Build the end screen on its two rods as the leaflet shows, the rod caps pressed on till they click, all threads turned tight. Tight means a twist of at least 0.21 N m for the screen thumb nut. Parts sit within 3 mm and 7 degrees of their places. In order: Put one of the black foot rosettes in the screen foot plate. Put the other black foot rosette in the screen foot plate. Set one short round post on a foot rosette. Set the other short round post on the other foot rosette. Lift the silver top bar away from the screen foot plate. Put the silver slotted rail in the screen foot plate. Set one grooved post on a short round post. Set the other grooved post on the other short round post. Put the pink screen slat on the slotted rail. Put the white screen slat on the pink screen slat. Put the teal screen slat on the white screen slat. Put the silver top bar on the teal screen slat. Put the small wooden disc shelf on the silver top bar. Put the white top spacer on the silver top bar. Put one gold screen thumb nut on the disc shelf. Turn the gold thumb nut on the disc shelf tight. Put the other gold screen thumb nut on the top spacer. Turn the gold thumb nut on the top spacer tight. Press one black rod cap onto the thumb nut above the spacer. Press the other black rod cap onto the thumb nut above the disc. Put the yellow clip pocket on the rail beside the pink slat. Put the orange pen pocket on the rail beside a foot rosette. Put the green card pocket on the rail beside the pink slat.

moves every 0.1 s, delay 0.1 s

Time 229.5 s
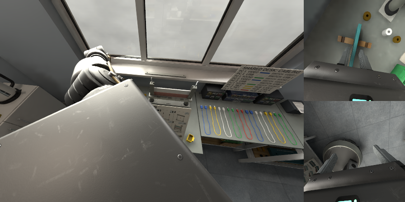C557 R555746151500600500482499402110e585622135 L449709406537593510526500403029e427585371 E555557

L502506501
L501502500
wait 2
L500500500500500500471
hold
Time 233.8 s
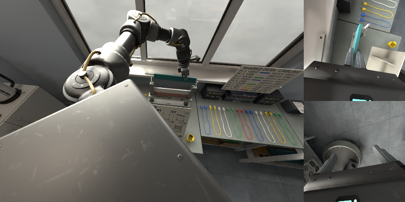C557 R555746152500600500482500402110e585622135 L562643387534594495487500401008e481556382 E555557

L498508491
L499508496
L500505499
hold
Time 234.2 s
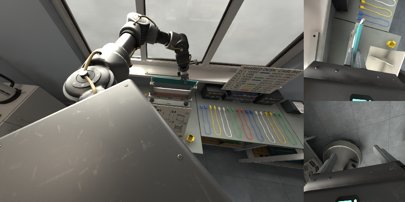C557 R555746152500600500482500402110e586622135 L561646384535594495487500401008e481557382 E555557

hold
hold
L499502500
L498505500
L498506500
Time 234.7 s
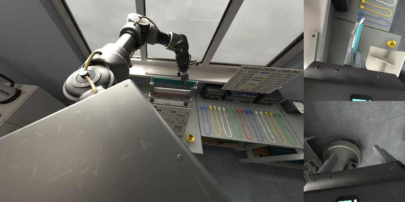C557 R555746152500600500482500402110e586622135 L561647384535594495487500401008e481558382 E555557

L500505500
L501505499
L501505499
L501505500
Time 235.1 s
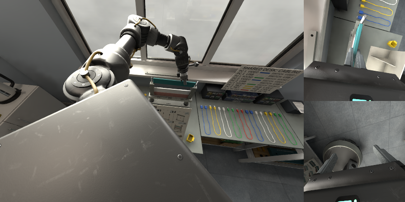C557 R555746151500600500482500402110e586622135 L561649384535594495487500401008e481559382 E555557

L501505500
L500506500
L500505500
L500503500
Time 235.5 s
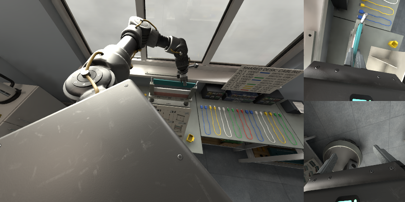C557 R555746151500600500482500402110e585622135 L561652384535594495487500401008e481560382 E555557

hold
hold
hold
L499506500500500499500
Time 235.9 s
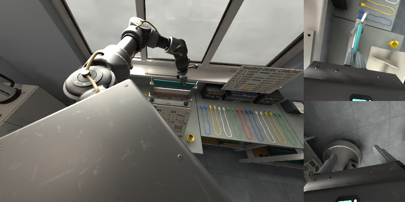C557 R555746151500600500482500402110e586622135 L562652384535594495487500401008e482561382 E555557

L499512500500500498500
L498516500500500498500
L499516500500500498500
L499513500
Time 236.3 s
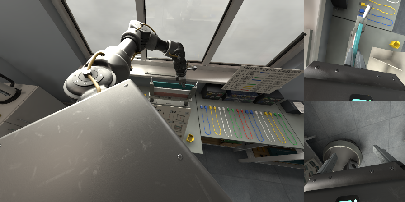C557 R555746151500600500482499402110e586622135 L561658384537593495487500401008e480565382 E555557

L500509500
L500505499
hold
hold
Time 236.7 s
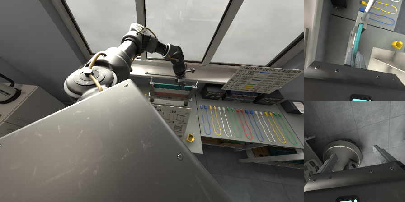C557 R555746152500600500482500402110e585622135 L561661384538593495487500401008e481567382 E555557

hold
L500500500500500500540
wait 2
L500500500
hold
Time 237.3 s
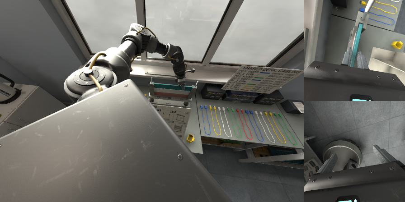C557 R555746152500600500482500402110e585622135 L561661384538593495487500401025e481567381 E555557

hold
L499499500
L497494500
L495486501
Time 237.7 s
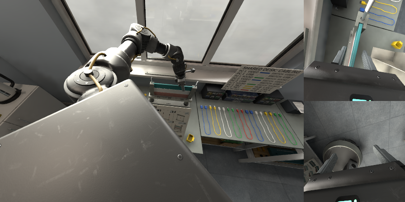C557 R555746152500600500482500402110e585622135 L561661384537593495487500401048e481566382 E555557

L490475503500500501500
L485469508500500502500e487477504
L485476522500500503500
L486488539501500504500
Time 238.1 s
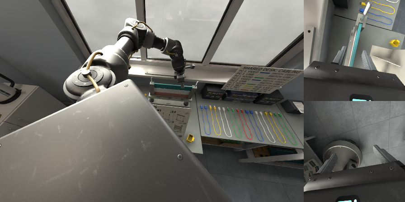C557 R555746151500600500482500402110e585622135 L557652385536593495487500401048e476560383 E555557

L487498550501501504500
L489502554500501504500
L489504555500500504500
L489505553501500504500
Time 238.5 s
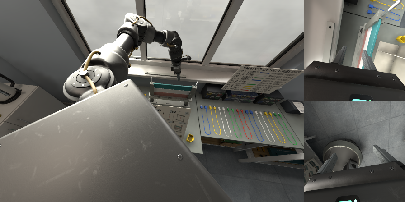C557 R555747151500600500482499402110e585622135 L551650407530595495486499401048e481558382 E555557

L490507548501500504500
L493508541501500503500
L497510529
L500510516501500501500
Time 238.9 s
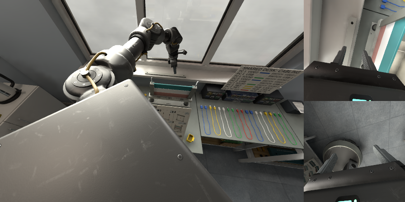C557 R555747152500600500482500402110e586622136 L547652425527596495486499401048e494563378 E555557

L500507506
L500503502
L500500501501500500500
L500500500
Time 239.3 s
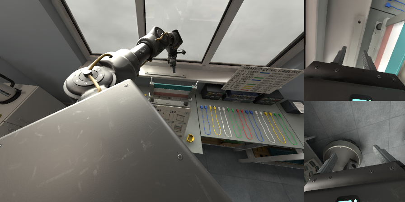C557 R555747151500600500482499402110e585622135 L547655429526597496486500401048e502568375 E555557

hold
hold
hold
hold
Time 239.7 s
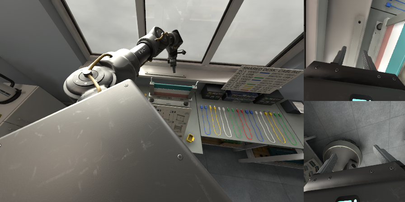C557 R555747151500600500482499402110e585622135 L547655429526597497486500401048e501568375 E555557

L494503500
L488506501
L478512503
L471516504
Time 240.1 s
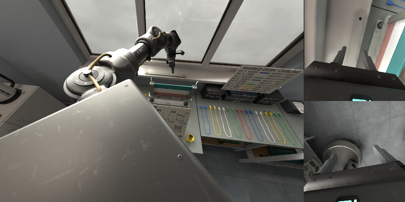C557 R555747152500600500482500402110e585622136 L544656430526597497486500401048e499568376 E555557

L466518505
L467517504
L477514502
L486512501
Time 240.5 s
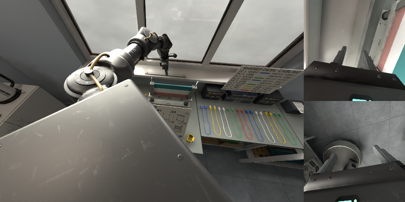C557 R555747151500600500482500402110e586622135 L530665431526597497486500401048e487571379 E555557

L497510500
L501511500
L502507499
hold
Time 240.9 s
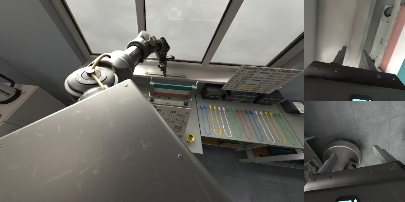C557 R555747152500600500482500402110e585622136 L529668431526597497486500401048e487574379 E555557

L500500500
hold
hold
hold
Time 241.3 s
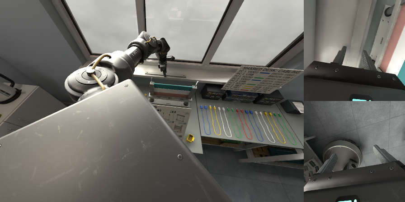C557 R555747152500600500482500402110e585622135 L529669431526597497486500401048e488574379 E555557

hold
L500500500500500500460
L500500500500500500460
L500500500500500500460
hold
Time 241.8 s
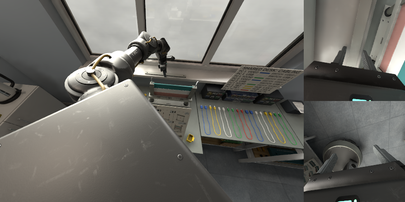C557 R555747151500600500482500402110e585622135 L529669431526597497486500401040e488574378 E555557

L500500500500500500467
hold
L500496500
L500490499
L501480495
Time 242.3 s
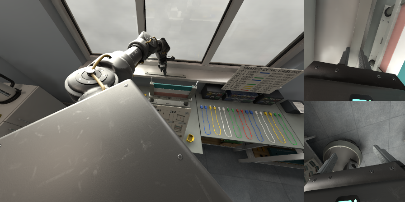C557 R555747151500600500482499402110e585622135 L529668431526597497486500401027e488574379 E555557

L503470486499499500500
L505462476
L507458468498500500500
L509458463
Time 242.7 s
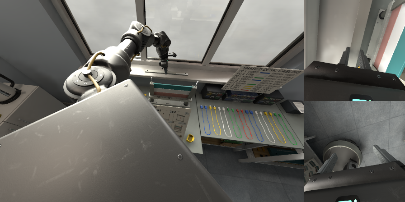C557 R555747151500600499482499402110e585622135 L531657426525597497487500401027e478563382 E555557

L510460461498501500500
L510463459498501500500
L511467456498500500500
L511472454498500500500
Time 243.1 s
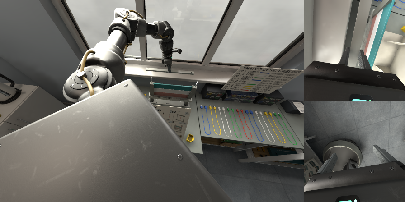C557 R555747151500600500482499402110e585622135 L534641410525597495486498401027e467553384 E555557

L511477453498500500500
L509486459498500500500e499492499
L507497469
L505505481
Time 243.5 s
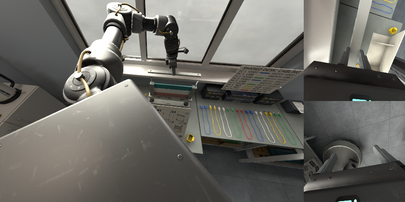C557 R555747152500600500482500402110e586622135 L539631392525597493487497401027e464548384 E555557

L502509492499500500500
L500510498
L499509500
L500506500
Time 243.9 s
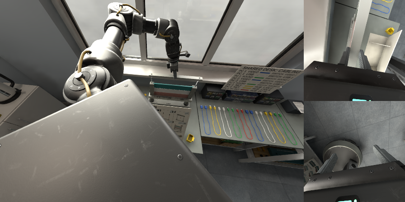C557 R555746151500600499482499402110e586622135 L540635387525596492487495401027e464550384 E555557

hold
hold
hold
L499499500
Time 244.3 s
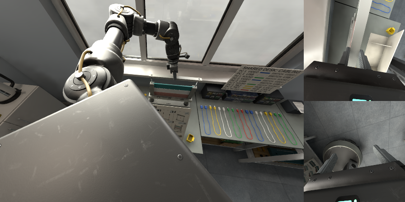C557 R555746151500600500482500402110e585622135 L540636387525596492487495401027e465550384 E555557

L499501499
L500504499
L501506499
L500506499
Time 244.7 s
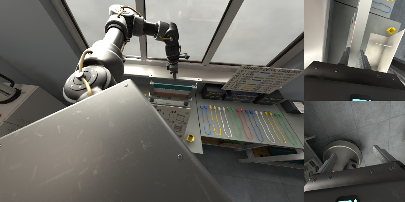C557 R555746151500600500482499402110e586622135 L540637387525596492487495401027e465551384 E555557

L500506500
L499505500
L499503500
hold
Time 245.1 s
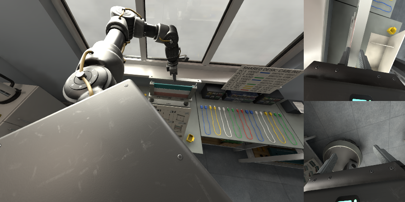C557 R555746151500600500482499402110e585622135 L540640387525596492487495401027e465552384 E555557

hold
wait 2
L500504500
L500508500
L500511500
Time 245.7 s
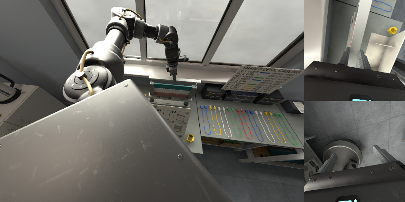C557 R555746152500600500482500402110e586622135 L540641387525596492487495401027e465553384 E555557

L500511500
L500511500
L500508500
L500506500
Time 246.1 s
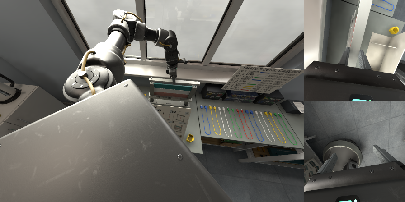C557 R555746151500600500482499402110e585622135 L540646387525596492487495401027e466555384 E555557

L500505500
hold
hold
hold
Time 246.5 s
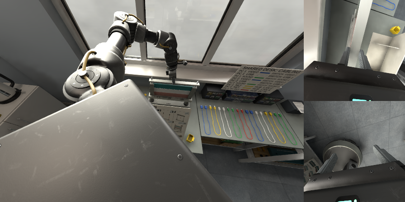C557 R555746151500600500482500402110e586622135 L540648387525596492487495401027e467556384 E555557

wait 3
L501499500
hold
hold
L500499500
hold
L500503500501500500500
L500507499503500500500
L500510499504500500500
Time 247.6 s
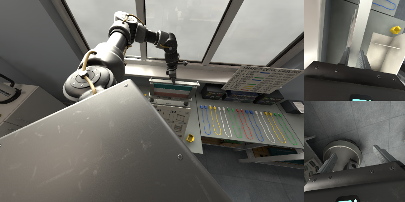C557 R555746152500600500482500402110e586622135 L540649387525597493487496401027e467556384 E555557

L500510499
L500508500
L500506500
hold
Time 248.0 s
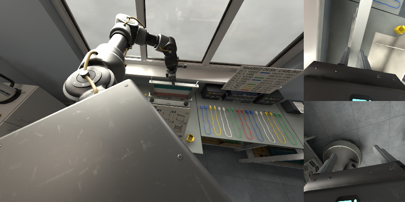C557 R555746151500600500482499402110e586622135 L540653386525597496487499401027e468559384 E555557

hold
hold
L500500500501500500517
hold
hold
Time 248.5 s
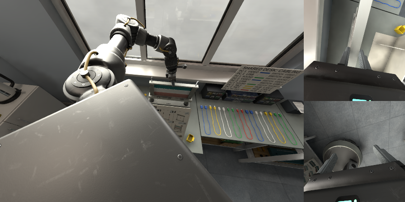C557 R555746151500600500482499402110e586622135 L540654386525597497487500401036e468559384 E555557

hold
L499499500
L498493500
L495486500
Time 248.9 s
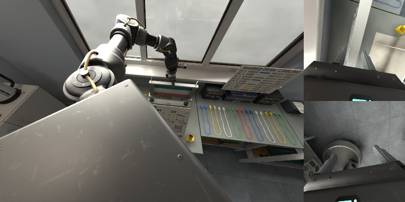C557 R555746151500600500482499402110e585622135 L540653386525597497487500401044e467558384 E555557

L485481497500497501500
L474479494500493503500e478485501
L460481490500489505500
L451487486500487507500
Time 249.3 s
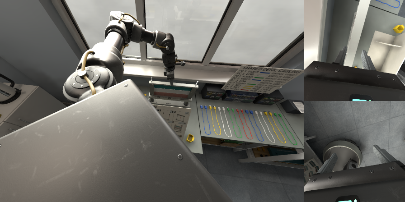C557 R555747151500600500482500402110e585622135 L534647385523597498492500400044e461555384 E555557

L444494484499485508500
L443499483499484509500
L443506483498483509500
L446512483498482509500
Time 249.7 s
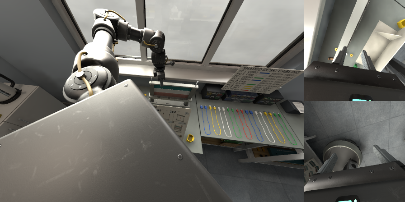C557 R555747152500600500482500402110e585622136 L512643379513599502513500401044e446553382 E555557

L448519484497482509500
L452524484497482509500
L454528485496482509500
L457531485496482509500
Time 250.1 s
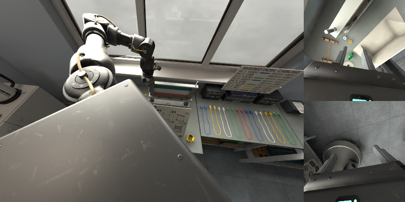C557 R555747152500600500482500402110e585622136 L490650373500600500538500408044e435557380 E555557

L459533486495483508500
L462533486495483507500
L462534486494482507500
L463534486494482506500
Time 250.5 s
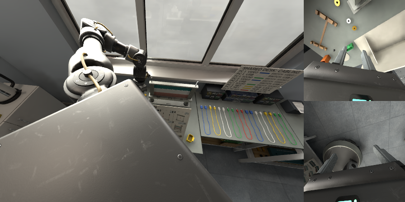C557 R555747152500600500482500402110e585622136 L472664366489599492561500421044e430561378 E555557

L462534486494483506500
L461534486493483506500
L460533485493482505500
L458532484493482504500
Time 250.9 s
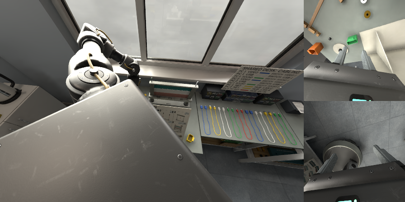C557 R555747152500600500482500402110e585622136 L456679361484596479579500439044e427565376 E555557

L457531483493483504500
L457530483492483504500
L456530483492483503500
L456529482493484502500e495520494
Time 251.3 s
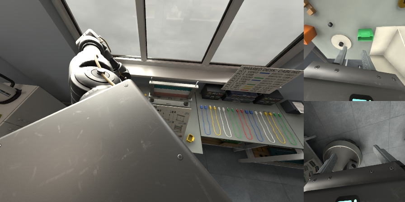C557 R555747152500600500482500402110e585622136 L438693354485592464592500462044e425571375 E555557

L460527483494486501500e495521493
L465523484495488501500
L476518488496492501500
L486513491498495501500
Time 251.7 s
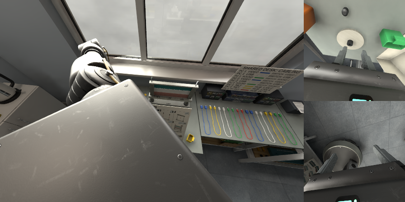C557 R555746151500600500482499402110e586622135 L421704347491588453598500482044e424579372 E555557

L495507495499498500500
hold
hold
hold
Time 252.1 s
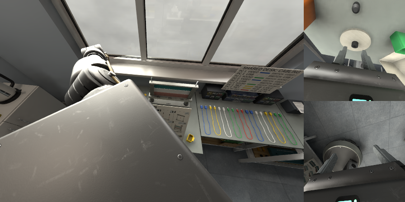C557 R555746151500600500482500402110e585622135 L417707344493586450599500486044e425583371 E555557

L500504498
L500509496
L500514493
L499516492
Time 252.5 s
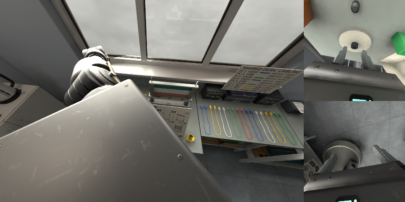C557 R555746152500600500482500402110e586622135 L417710343493586450599500486044e425585371 E555557

L500515492
L499511494
hold
hold
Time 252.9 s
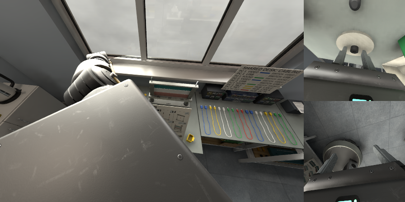C557 R555746151500600500482500402110e586622135 L416715340493586450599500486044e427591369 E555557

L500500500
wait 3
L500500500500500500460
L500500500500500500460
L500500500500500500460
hold
